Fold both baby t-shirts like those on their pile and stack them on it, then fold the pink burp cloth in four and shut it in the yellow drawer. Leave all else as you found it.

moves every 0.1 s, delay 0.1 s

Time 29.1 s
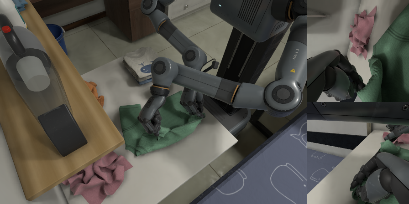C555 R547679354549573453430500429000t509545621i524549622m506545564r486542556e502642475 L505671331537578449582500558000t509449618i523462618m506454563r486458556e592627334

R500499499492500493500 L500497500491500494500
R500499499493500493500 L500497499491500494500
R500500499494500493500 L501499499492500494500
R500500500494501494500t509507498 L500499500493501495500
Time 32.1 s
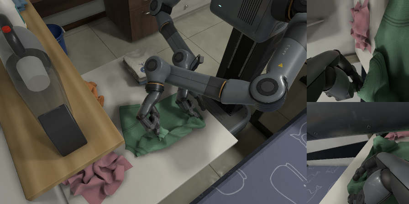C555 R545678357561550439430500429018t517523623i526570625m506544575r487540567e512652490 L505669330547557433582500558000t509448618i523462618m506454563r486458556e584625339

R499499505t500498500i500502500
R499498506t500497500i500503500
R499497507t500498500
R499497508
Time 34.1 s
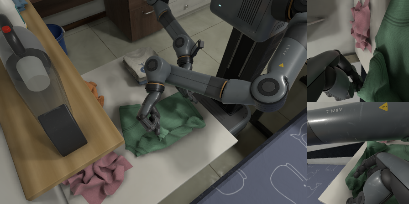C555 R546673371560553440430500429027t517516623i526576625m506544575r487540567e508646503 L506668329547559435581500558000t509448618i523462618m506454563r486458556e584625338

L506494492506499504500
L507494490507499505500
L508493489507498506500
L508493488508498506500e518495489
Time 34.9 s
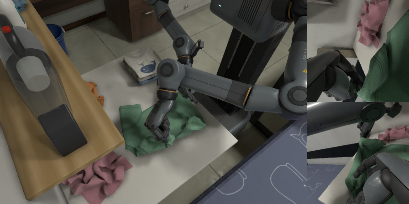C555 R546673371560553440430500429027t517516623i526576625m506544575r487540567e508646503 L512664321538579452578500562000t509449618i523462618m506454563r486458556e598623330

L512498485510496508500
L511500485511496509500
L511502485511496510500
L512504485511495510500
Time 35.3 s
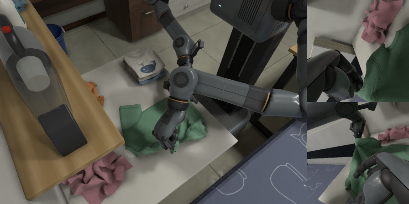C555 R546673371560553440430500429027t517516623i526576625m506544575r487540567e508646503 L516664314528590468575500566000t509449618i523462618m506454563r486458556e609623327

L512506486511495510500
L512508486510495510500
L512510486509494509500
L512511486508494509500e523498500
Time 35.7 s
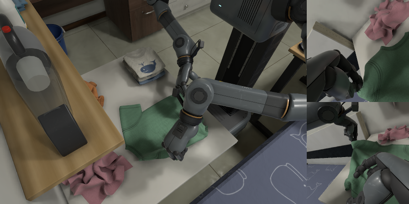C555 R546673371560553440430500429027t517516623i526576625m506544575r487540567e508646503 L521666309518597482571500571000t509449618i523462618m506454563r486458556e621623326

L512512487507494508500
L512512488506495506500
L511514488504495505500
L510516489503494504500
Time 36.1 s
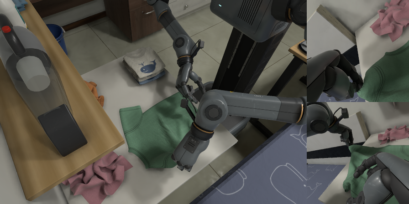C555 R546673371560553440430500429027t517516623i526576625m506544575r487540567e508646503 L525672304507600494564500577000t509449618i523462618m506454563r486458556e630623326

L510518490503494504500
L509518490502495503500
L508518491501496502500
L507516493501496502500
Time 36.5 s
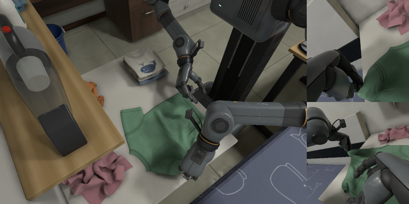C555 R546673371560553440430500429027t517516623i526576625m506544575r487540567e508646503 L530680299502600499557500582000t509449618i523462618m506454563r486458556e634625328

L506514495501496502500
L503508497
hold
hold
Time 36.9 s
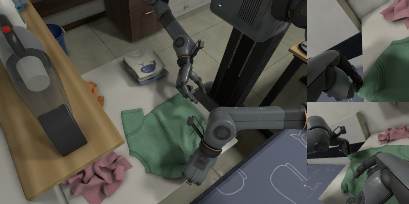C555 R546673371560553440430500429027t517516623i526576625m506544575r487540567e508646503 L532685297500600500554500584000t509449618i523462618m506454563r486458556e636627329

hold
Lt509500501i501494503m500501501r500500501
Lt508505503i501489505m500502503r500501505
Lt506513505i501482507m500502508r500502508
Lt506516505i502480507m500502510r500500507
Lt507518505i502477508r500501505
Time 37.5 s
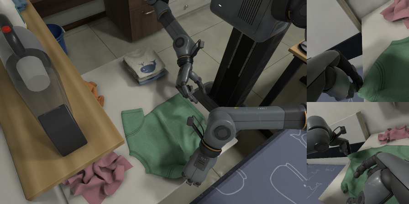C555 R546673371560553440430500429027t517516623i526576625m506544575r487540567e508646503 L532685297500600500554500584000t509450619i523462618m506455565r487459561e636627329

Lt509520505i502474508m500500505r500501503
Lt511521506i503472508
Lt513516504i502479504m500500502
Lt502503500i500499500m500500501
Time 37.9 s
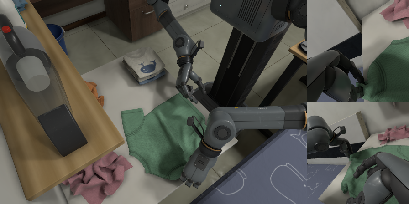C555 R546673371560553440430500429027t517516623i526576625m506544575r487540567e508646503 L532685297500600500554500584000t514465623i525441625m506456574r487460566e636627329

Lt498497499i499507499
Lt496497499i499506499
hold
L501500500t499503500i500497500
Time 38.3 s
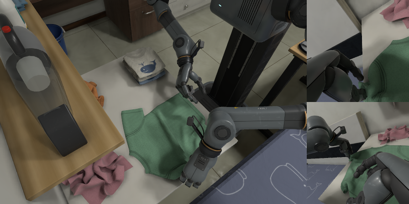C555 R546673371560553440430500429027t517516623i526576625m506544575r487540567e508646503 L532685297500600500554500584007t517470624i525437626m506456575r487460566e636627329

hold
hold
hold
L500500499t500504500i500497500
hold
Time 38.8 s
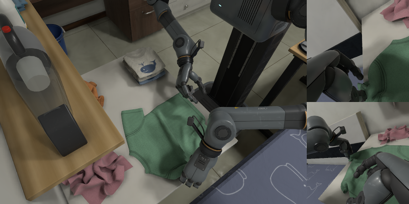C555 R546673371560553440430500429027t517516623i526576625m506544575r487540567e508646503 L532685297500600500554500584011t516473624i525434626m506456575r487460566e636627329

hold
hold
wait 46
L500499500t500503500i500496500
Lt500504500
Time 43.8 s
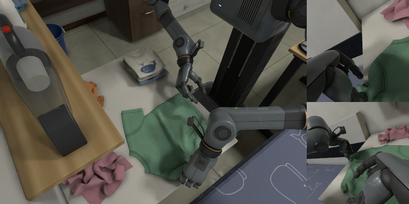C555 R546673371560553440430500429027t517516623i526576625m506544575r487540567e508646503 L532685297500600500554500584016t516477624i525431626m506456575r487460566e636627329

Li500497499
hold
hold
hold
L501499500t500503500i500496500
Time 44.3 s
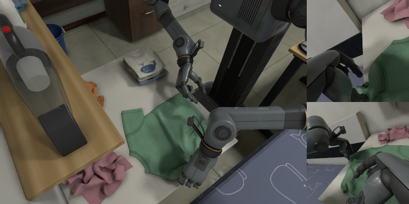C555 R546673371560553440430500429027t517516623i526576625m506544575r487540567e508646503 L532685297500600500554500584022t516480624i526428625m506456575r487460566e636627329

L501499499
L501498499t501505500i501495500
L501498499
L501496499500502500500
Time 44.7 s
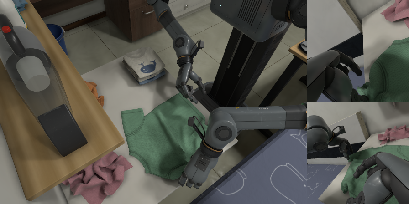C555 R546673371560553440430500429027t517516623i526576625m506544575r487540567e508646503 L532684297500600500554500584028t517484624i526423625m506456575r487460566e636627329

L503493498500504500500t500501500
L505489497500508500500t500501500
L507485497500512500500
L509481495500515500500
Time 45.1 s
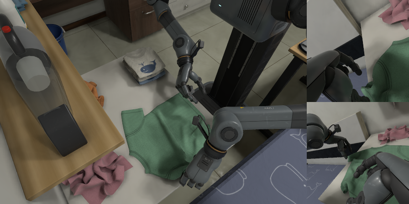C555 R546673371560553440430500429027t517516623i526576625m506544575r487540567e508646503 L534681296500600500561500579030t517486624i526422625m506456575r487460566e639624328

L510481495500518500500
L510482494500518500500
L509485494500517500500
L509488494501516500500
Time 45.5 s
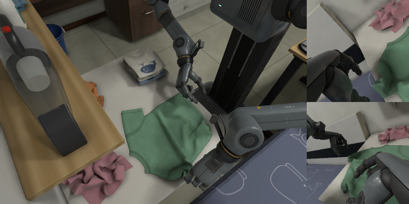C555 R546673371560553440430500429027t517516623i526576625m506544575r487540567e508646503 L538673293500600499579500561031t517486624i526422625m506456575r487460566e645614327

L510490494501515500500e509476499
L510491493500515500500
L510492493500515500500
L510492493500515500500
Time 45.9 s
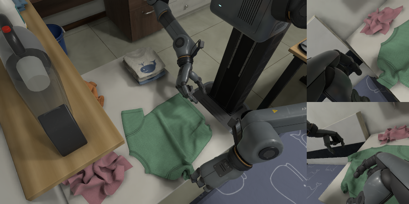C555 R546673371560553440430500429027t517516623i526576625m506544575r487540567e508646503 L542669291500600500591500541031t517486624i526422625m506456575r487460566e649604326

L510493493500515500500
L511494492500515500500
L511494492500515500500
L510495492500515500500
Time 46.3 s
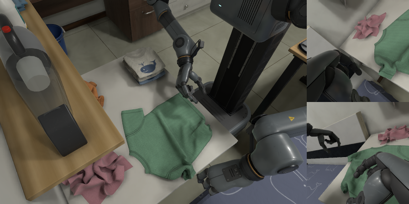C555 R546673371560553440430500429027t517516623i526576625m506544575r487540567e508646503 L547666287500600500598500520031t517486624i526422625m506456575r487460566e651599327

L510496493500515500500
L508497494500512500500
hold
hold
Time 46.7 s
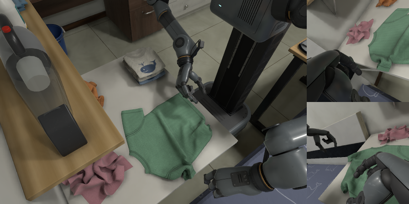C555 R546673371560553440430500429027t517516623i526576625m506544575r487540567e508646503 L550664284500600499600500501031t517486624i526422625m506456575r487460566e650599327

hold
R496499496503498503500 L499501502500501500500
R492497490505497505500 L497502503500503500500
R489496486506497506500 L495503503500503500500
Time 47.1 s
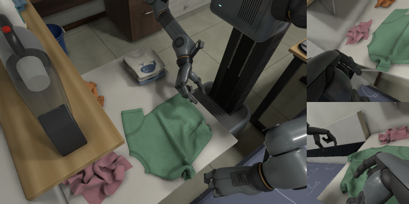C555 R545672370560556442431500428027t517516623i526576625m506544575r487540567e506644501 L550664285500600500600500500031t517486624i526422625m506456575r487460566e650599327

R488497484507497507500 L494503503501503500500
R487496482508496509500 L494503504500504500500
R486496481508496510500 L494504505500504500500
R485496479508495510500 L493505505500504500500
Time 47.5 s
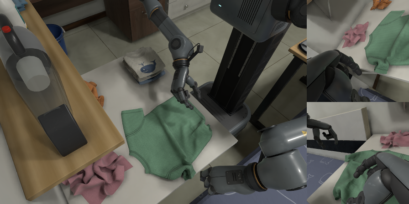C555 R540672364556566450434500425027t517516623i526576625m506544575r487540567e496634490 L548666286500600500600500495031t517486624i526422625m506456575r487460566e648602326

R484496478509495510500 L493505505500505500500
R483496477509495511500 L493505504500505500500
R483496476509495512500 L492506505500504500500
R482497475509495512500e496464461 L492506505500504500500
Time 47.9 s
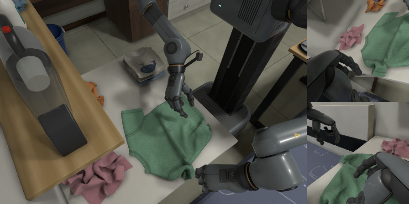C555 R533670355549579463440500420027t517516623i526576625m506544575r487540567e490620475 L545668288500600500599500488031t517486624i526422625m506456575r487460566e646605325

R482497474508495512500e500466462 L493507505500504500500
R482498474508495513500e504470464 L493508505500504500500
R482499475508496513500e507473467 L493508505500504500500
R483499475507496512500 L494508504500503500500
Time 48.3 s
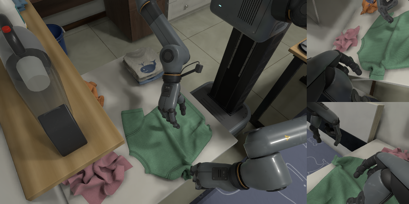C555 R523670343533592479447500415027t517516623i526577625m506544575r487540567e490606459 L541672291500600500598500481031t517486624i526422625m506456575r487460566e642608325

R484499475506496511500 L494509504500503500500
R483503475506496511500 L494509503
R482507474506496512500 L494510503500502500500
R483513473505496512500 L494511503500502500500
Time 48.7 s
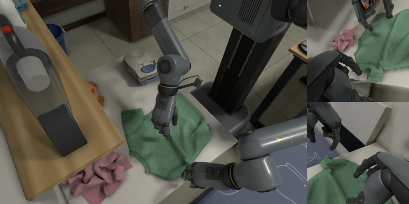C555 R515671332519598490452500412027t517516623i526577625m506544575r487540567e495598445 L538676292500600500597500478031t517486624i526422625m506456575r487460566e639611325

R484518474505496511500e525504468 L495511503
R485521478504497509500e525507471 L496510502500501500500
R488520481503497508500e524512477 L497510502
R492518488502498505500 L498510502500501500500
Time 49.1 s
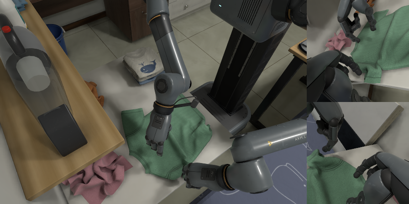C555 R508678322504600498457500410027t517516623i526577625m506544575r487540567e505599432 L536680293500600500597500475031t517486624i526422625m506456575r487460566e637615325

R496516494501499503500 L499509501
R498513497 L499508501
R500511499 L500508501
R500509500 L501507500
